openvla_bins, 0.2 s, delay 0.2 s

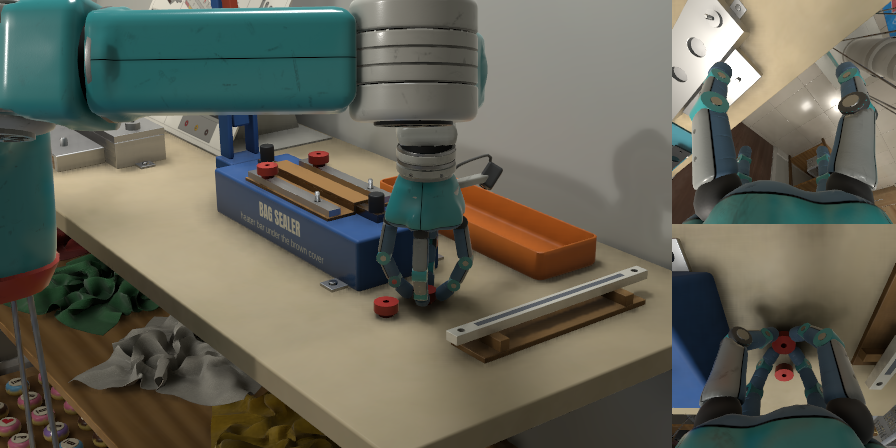R 93 67 1170, 2 93 36, -19 35 -92, 21, tips 0 -17 123, 17 0 123, 0 17 123, -17 0 123. L -416 -235 1508, 2 94 35, 63 26 -73, 126, tips 0 73 123, 73 0 123, 0 -73 123, -73 0 123. Camera 495, -2 -94 -35

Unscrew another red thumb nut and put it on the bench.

128 124 127 128 128 128 56 128 125 128 132 128 128 128 131 128 124 128 128 128 128 128 128 128 128 255 128 128 128 128 128 128 128 128 128 128 128 128
